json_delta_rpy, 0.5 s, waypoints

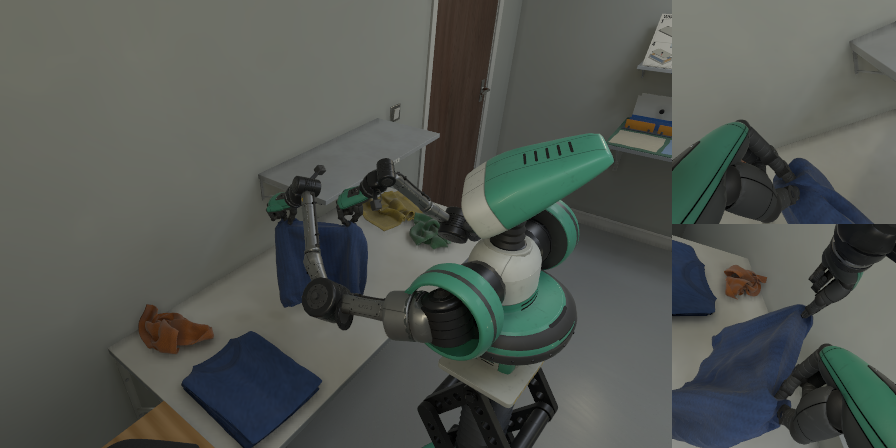R 503 -34 405, 15 -22 -96, 82 57 0, 0, tips 9 43 122, 17 55 124, 6 45 63, -10 43 56, -22 42 51. L 664 83 405, 16 -21 -96, -96 -24 -11, 0, tips 15 -34 125, 17 -50 125, 7 -45 63, -10 -43 56, -22 -41 51. Base. Camera -317 886 1170, 59 -61 -53, -73 -68 -2

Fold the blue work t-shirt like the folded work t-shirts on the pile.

{"right": {"position": {"x": 29.2, "y": -10.8, "z": 17.9}, "rotation": {"roll": -1.6, "pitch": -1.0, "yaw": 10.5}, "thumb": {"thumb_x": 8.9, "thumb_y": 19.1, "thumb_z": -8.1}, "index": {"index_x": 3.2, "index_y": -19.8, "index_z": -9.4}, "middle": {"middle_x": -0.1, "middle_y": -0.7, "middle_z": 0.6}, "ring": {"ring_x": -0.4, "ring_y": -0.4, "ring_z": 0.0}, "little": {"little_x": 0.6, "little_y": -0.4, "little_z": 0.7}}, "left": {"position": {"x": 3.6, "y": 18.8, "z": 17.9}, "rotation": {"roll": -1.3, "pitch": -0.7, "yaw": 11.0}, "thumb": {"thumb_x": 3.0, "thumb_y": -27.2, "thumb_z": -11.2}, "index": {"index_x": 3.9, "index_y": 23.7, "index_z": -12.4}, "middle": {"middle_x": 0.0, "middle_y": 0.0, "middle_z": -0.1}, "ring": {"ring_x": -0.1, "ring_y": -0.3, "ring_z": -0.2}, "little": {"little_x": 0.7, "little_y": 0.8, "little_z": 0.7}}, "base": {"forward": 0.0, "left": -0.1, "turn_left": 0.0}}
